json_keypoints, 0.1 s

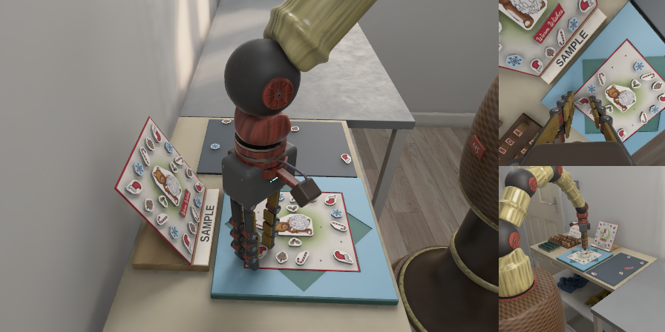R 670 337 40, 0 1 -100, -68 -74 0, 33. Camera 655 709 495, 6 -78 -63, -100 -8 0
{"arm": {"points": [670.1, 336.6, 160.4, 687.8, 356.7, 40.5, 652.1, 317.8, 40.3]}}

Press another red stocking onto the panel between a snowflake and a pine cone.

{"arm": {"points": [670.0, 335.8, 156.5, 692.7, 361.3, 36.5, 646.8, 311.3, 36.4]}}
